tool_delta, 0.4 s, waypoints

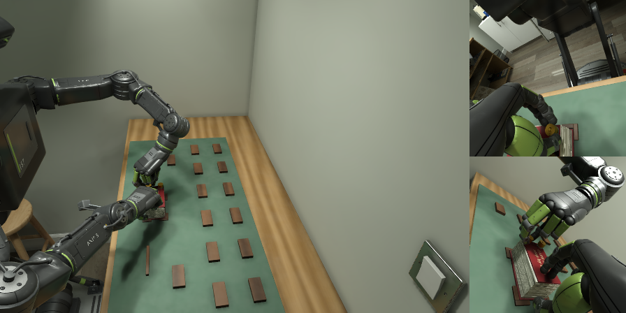R -223 704 789, 15 89 44, 28 -46 84, 34, tips 15 22 124, 24 71 125, 6 72 126, -10 40 66, -21 39 59. L -245 691 895, 0 100 0, 79 0 61, 15, tips 17 -31 123, 23 -57 123, 7 -64 125, -10 -43 56, -22 -42 51. Base. Camera 1587, 3 53 84, 100 -6 0

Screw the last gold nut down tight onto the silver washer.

R500498504502500502499t500500500m500499501r500500500l501499500 L499502482500500500497t499498499i500502499m500500500r500500500l501501500 B500500500
